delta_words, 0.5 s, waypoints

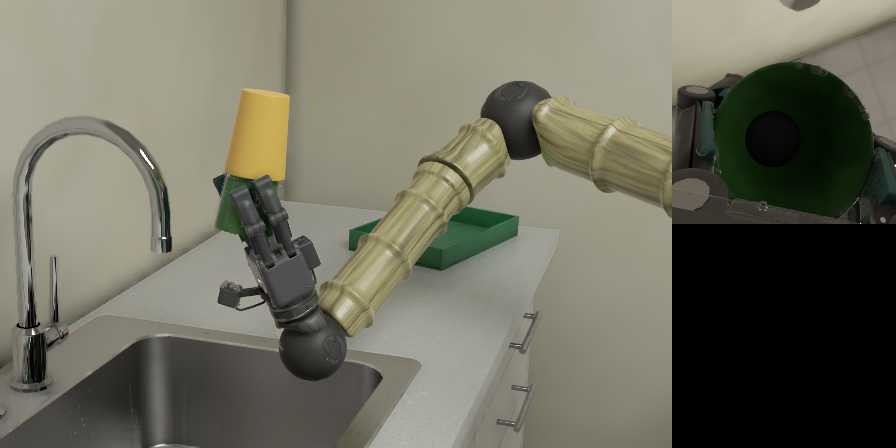R -102 318 1315, -37 -92 -10, 33 -3 -94, 72. Camera 598, 1 26 96, 100 -3 0

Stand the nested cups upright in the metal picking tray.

R up 3 tipnear 2 ccw 1 tipleft 2 close 6
